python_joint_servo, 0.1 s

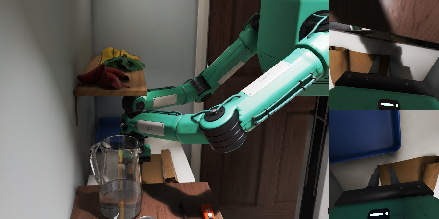R joints 36 21 -47 78 39 -92 -53, 614 -169 17, 0 -1 -100, -100 0 0, 28. L joints 55 15 -80 70 58 -79 -34, 618 50 16, 0 0 -100, 100 1 0, 27. Torso joints 728. Base. Camera 639 1175 618, -10 -95 -30, -99 10 2
right.servo_j([0.636, 0.364, -0.827, 1.362, 0.676, -1.605, -0.926])
right.gripper.move(0.028)
left.servo_j([0.966, 0.268, -1.401, 1.229, 1.012, -1.374, -0.594])
left.gripper.move(0.027)
torso.move(0.728)
base.move(0.000, 0.000, 0.000)

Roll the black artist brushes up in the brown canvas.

right.servo_j([0.634, 0.365, -0.827, 1.364, 0.676, -1.605, -0.925])
left.servo_j([0.964, 0.269, -1.402, 1.232, 1.011, -1.374, -0.591])
